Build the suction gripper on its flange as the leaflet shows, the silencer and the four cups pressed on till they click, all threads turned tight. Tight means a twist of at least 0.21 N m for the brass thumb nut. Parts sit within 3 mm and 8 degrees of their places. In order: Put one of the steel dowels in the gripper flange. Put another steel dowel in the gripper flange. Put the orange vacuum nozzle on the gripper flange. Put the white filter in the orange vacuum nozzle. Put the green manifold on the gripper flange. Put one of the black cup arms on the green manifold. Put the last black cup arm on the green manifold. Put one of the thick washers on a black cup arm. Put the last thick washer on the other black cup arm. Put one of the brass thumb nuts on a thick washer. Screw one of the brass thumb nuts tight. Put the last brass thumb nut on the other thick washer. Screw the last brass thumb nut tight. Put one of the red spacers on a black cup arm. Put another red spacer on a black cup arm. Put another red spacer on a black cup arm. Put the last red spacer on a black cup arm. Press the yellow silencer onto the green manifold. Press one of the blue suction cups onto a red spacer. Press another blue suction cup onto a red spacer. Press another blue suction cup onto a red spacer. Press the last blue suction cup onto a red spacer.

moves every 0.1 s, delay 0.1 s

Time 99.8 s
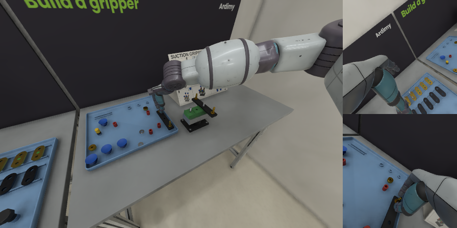C542 R485599374500600500450500587008t522538654i524578655m508554593e610517332 L347521278500600500525500403119t521514652i530370654m506370654e338548176 E485542

Rt500506500i501494500
Rt500505500i501494500
Rt499505500i500494500
Rt499505500i500494500
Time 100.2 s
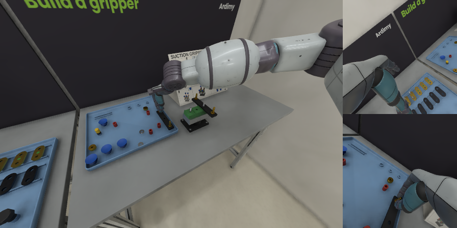C542 R485599374500600500450500587000t522544654i525571656m508554593e610517332 L347521278500600500525500403119t521514652i530370654m506370654e338548176 E485542

Rt500503499i500496499
Rt501509497i502491497m500500497
Rt502514495i503486494m500499496
R500499500t502516494i503485494
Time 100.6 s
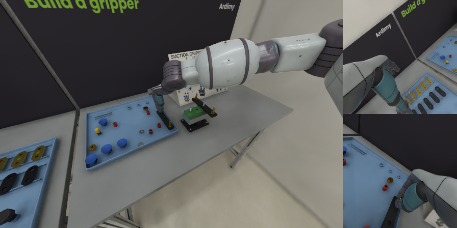C542 R485599374500600500450500587000t521545653i525569655m508554591e610517332 L347521278500600500525500403119t521514652i530370654m506370654e338548176 E485542

R500492500t501517494i502484494m500500496
R499484500m501500496
R496476500t502516495m501500496
R491472500m500500496e493485500
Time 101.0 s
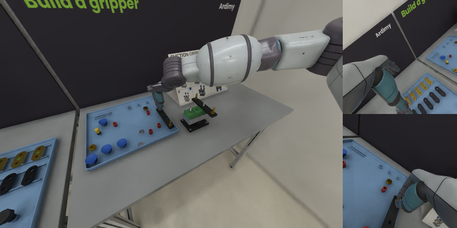C542 R485594374500600500450500587000t521546653i524569655m509553586e610515331 L347521278500600500525500403119t521514652i530370654m506370654e338548176 E485542

R484474501e486484503
R477479502m500500496e480486506
R472488502e474491509
R469492503m500501497e472494510
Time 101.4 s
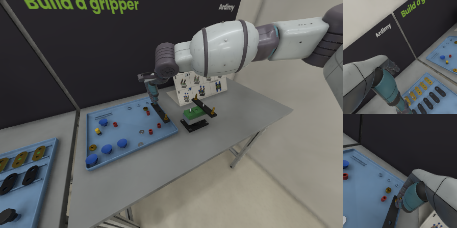C542 R476585375500600500450500587000t521545653i524569655m509554581e602509333 L347522278500600500525500403119t521514652i530370654m506370654e338549176 E485542

R468498502e471496510
R468502502e470498510
R469506502m500501498e470502510
R471510501e472504509
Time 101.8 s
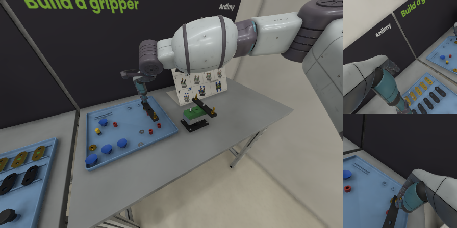C542 R462585376500600500450500587000t521545653i524569655m509555580e588509338 L347522278500600500525500403119t521514652i530370654m506370654e338549176 E485542

R478519501e478509508
R485524501e483513507
R493524501e492514505
R498521500e496510503
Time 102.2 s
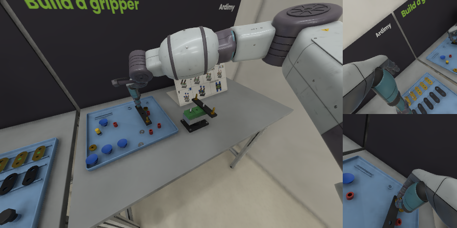C542 R455595376501600500450500587000t521545653i524569655m509556578e581513341 L347522278500600500525500403119t521514652i530370654m506370654e338549176 E485542

R501515500
R501510499
R501505500
hold
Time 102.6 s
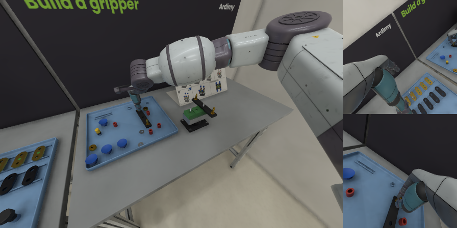C542 R455600376500600500450500587000t521546653i524569655m509556578e580516341 L347522278500600500525500403119t521514652i530370654m506370654e338549176 E485542

R500500500
hold
R500500500t503513496i502488496
Rt501504499i501496499
Rt500499500i500501500
R500500500
Rt500499500
Rt500499500i500500499
Rt500497500i499503500
Rt501493499i499507499m500499503
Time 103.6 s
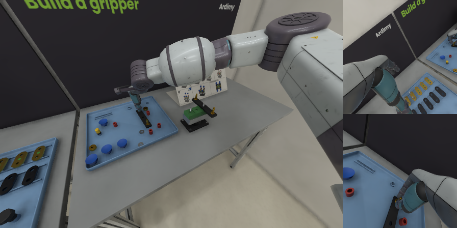C542 R455600376500600500450500587000t520543654i524571655m509556578e580516341 L347522278500600500525500403119t521514652i530370654m506370654e338549176 E485542

Rt501493500i499509500m500499505
Ri499506500m500497507
Rt500498500m500500509
Rm500501506
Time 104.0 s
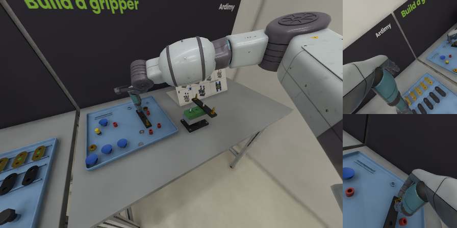C542 R455600376500600500450500587010t521536653i523579655m509553584e580516341 L347522278500600500525500403119t521514652i530370654m506370654e338549176 E485542

Rm500500504
Rm500500503
Rm500500503
hold
Rm500501502
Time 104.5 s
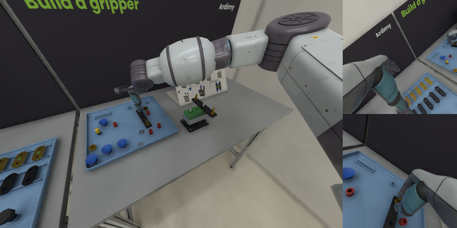C542 R455600376500600500450500587010t521536653i523580655m509554592e580516341 L347522278500600500525500403119t521514652i530370654m506370654e338549176 E485542

hold
Rt500495502i499507502
Rt499480503i498523503
Rt501467502i499535501
Rt501458497i500537497
Rt501468496i500528495
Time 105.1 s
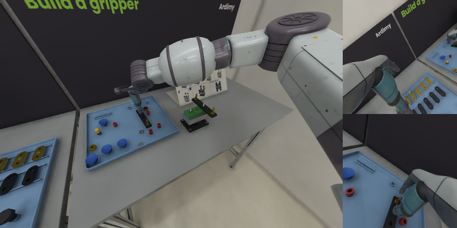C542 R455600376500600500450500587049t521512656i521608658m509555593e580516341 L347522278500600500525500403119t521514652i530370654m506370654e338549176 E485542

Rt500481496
hold
hold
Rt500499500
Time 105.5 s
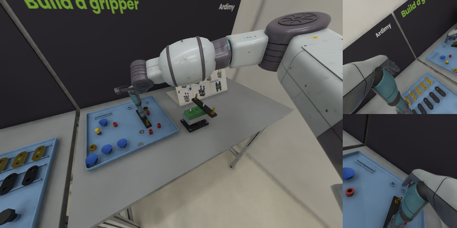C542 R455600376500600500450500587085t522487652i521629653m509555593e580516341 L347522278500600500525500403119t521514652i530370654m506370654e338549176 E485542

hold
hold
R500492500t500507502i500498501
R500484500t500510501i500495501
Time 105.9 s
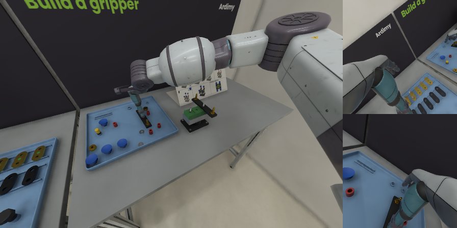C542 R455599376500600500450500587084t521487652i521629653m509555593e580516341 L347522278500600500525500403119t521514652i530370654m506370654e338549176 E485542

R500478499500502500500t500511501i500492501
R501478498500503500500t500509500i500491501e500487497
R501483497500506500500t500509500i500490501e499486497
R502488496500509500500t500510500i500490500
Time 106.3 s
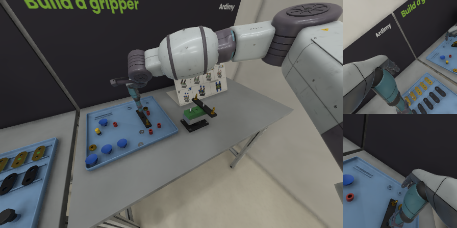C542 R455589376500600500456500590063t522502653i522616655m509555593e581510340 L347522278500600500525500403119t521514652i530370654m506370654e338549176 E485542

R503493494500513500500t500511500i500489500
R504496493500516500500t500510497i500490498
R504499492500517500500t501510491i500490493e489492500
R504501491500518499500t501510485i501490487
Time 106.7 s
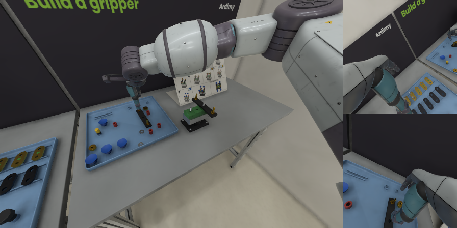C542 R457588373499600500475500597044t522514650i522603652m509555593e578508340 L347521278500600500525500403119t521514652i530370654m506370654e338548176 E485542

R504502491500518499500t502509483i502490484
R504504492500518499500t502507488i503491487
R504505492499518499500t501507494i502496493
R504504491499518499500t500506498i501497498e482495501
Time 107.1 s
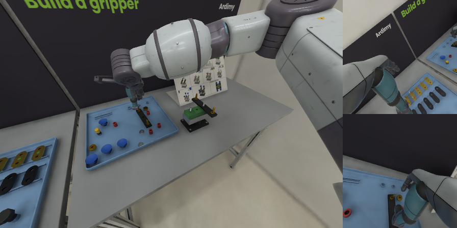C542 R459589369499600500502500600027t525525634i525591635m509555593e572507341 L347521278500600500525500403119t521514652i530370654m506370654e338548176 E485542

R504504491500518499500t499503500i500497500
R504503491500518499500t499500500
R504505491500519499500t500499500
R504504492500519499500t501501499
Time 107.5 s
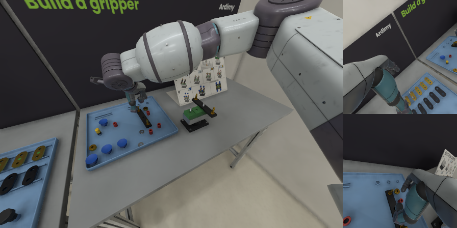C542 R461590365499600500529500596024t523528633i525588635m509555593e565507341 L347522278500600500525500403119t521514652i530370654m506370654e338549176 E485542

R504504492499518499500t501504499i501497499m500500498e484500501
R504504492499518499500t501500500i500499500m500499500e485501501
R505504491500518499500t500500501e485502501
R505505491500518499500i500501500m500500501e485503501
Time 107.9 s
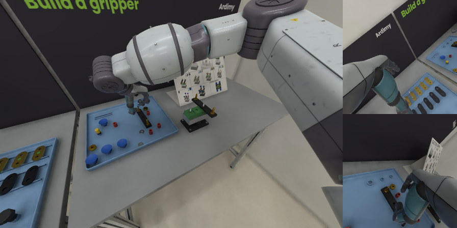C542 R463592361499600500557500582021t524529633i525587635m509554593e559508342 L347522278500600500525500403119t521514652i530370654m506370654e338549176 E485542

R504504491499518499500i500501500e484496499
R504506491499518499500e482487496
R503506492500517500500e480482494
R503507493500516500500e483486495
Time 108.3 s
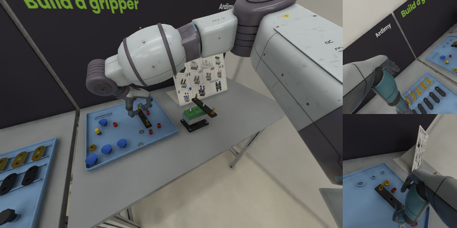C542 R465594358499600500574500567022t524529634i525587635m509554593e552503340 L347522278500600500525500403119t521514652i530370654m506370654e338549176 E485542

R503508494499514499500e488495498
R504511495499512499500e489503500
R503515496500510500500
R501517497500507500500
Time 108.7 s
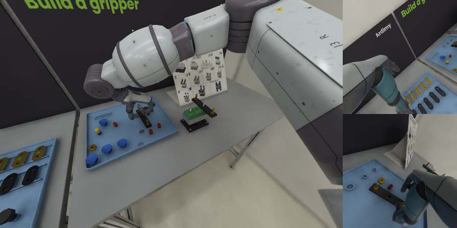C542 R466599356500600500585500552022t524529634i525587635m509554593e548504340 L347522278500600500525500403119t521514652i530370654m506370654e338549176 E485542

R500514498
R500511499
hold
hold
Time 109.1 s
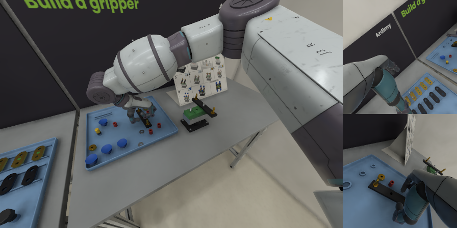C542 R467604355500600500587500550022t524529634i525587635m509554593e547507341 L347522278500600500525500403119t521514652i530370654m506370654e338549176 E485542

hold
R500500500
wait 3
R503503501500498500500
R505506502500496500500
R504510502500496500500
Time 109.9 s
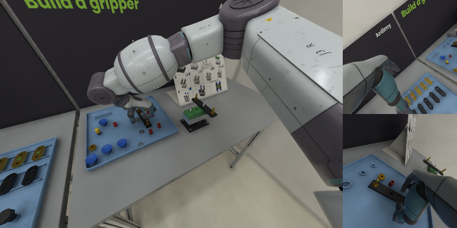C542 R467604356500600500586500552022t524529634i525587635m509554593e548507341 L347522278500600500525500403119t521514652i530370654m506370654e338549176 E485542

R503512501500497500500
R501511501
R500508500
R500504500
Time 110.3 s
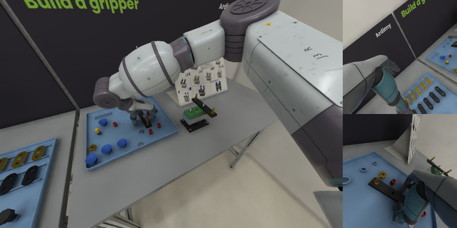C542 R468609356500600500584500555022t524529634i525587635m509555593e548510342 L347522278500600500525500403119t521514652i530370654m506370654e338549176 E485542

R500502500
hold
hold
Rt500502499i500499501
Rt500505500i500496501
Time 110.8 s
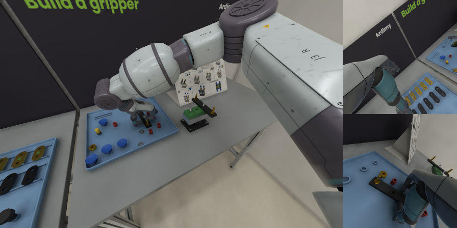C542 R468609356500600500584500555021t524529634i525587634m509555593e548510342 L347522278500600500525500403119t521514652i530370654m506370654e338549176 E485542

hold
Rt500504500i501496501
R499502499t500497499i501495500
hold
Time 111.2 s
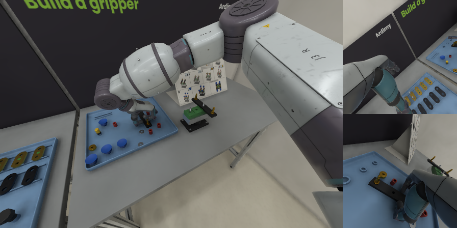C542 R468609356500600501584500555016t524533633i526584635m509555593e548510342 L347522278500600500525500403119t521514652i530370654m506370654e338549176 E485542

Rt500497500i500495500
Ri500495500
Rt500501500i500499500
Rt501506498i501496498m500500497
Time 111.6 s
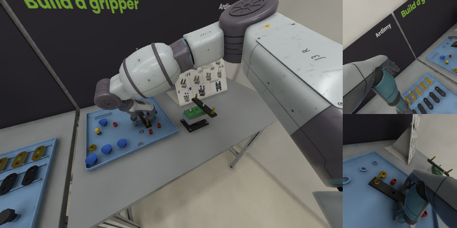C542 R468609356500600500584500555017t524530633i526580635m509555593e548510342 L347522278500600500525500403119t521514652i530370654m506370654e338549176 E485542

Rt501510496i502492496m500499496
Rt501511496i502490496
R500499500t500511497i501489496m500500496
R501493500m500500496e500492498
